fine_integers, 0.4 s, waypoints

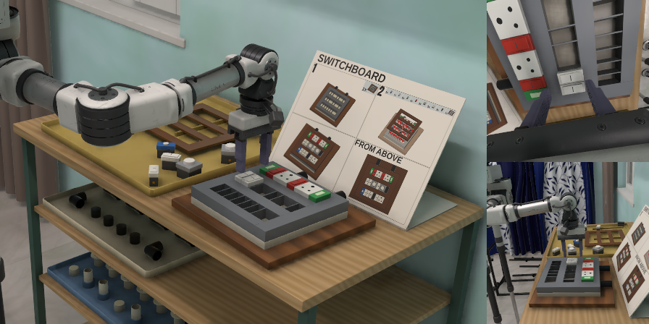R 619 -391 105, 0 1 -100, -100 7 0, 57. Base. Camera -545 -1455 818, 66 62 -41, 70 -71 5
61940,-39061,10542,-21360,22900,73,5714,0,0,0

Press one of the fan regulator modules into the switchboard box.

70112,-27158,11461,-26135,17324,93,5714,7,1,-1
